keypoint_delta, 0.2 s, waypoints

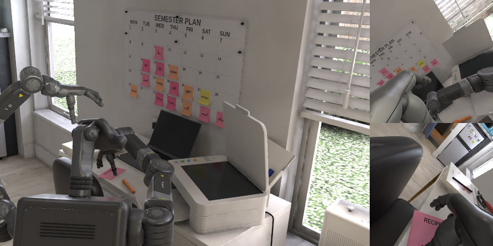R -314 756 1586, 3 100 6, -76 -2 65, 92, tips 15 -7 125, 24 100 125, 6 101 125, -10 40 66, -21 39 59. L -332 406 1316, 37 90 23, -71 43 -56, 96, tips 15 12 123, 21 -106 124, 4 -106 125, -13 -107 122, -28 -104 102. Camera 794, 2 31 95, 100 -5 0

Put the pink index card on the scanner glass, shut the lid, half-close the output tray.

R502509500496500503504500496t500503500i500498500m500498500r500500500l500500500 L500500500500500500500500500
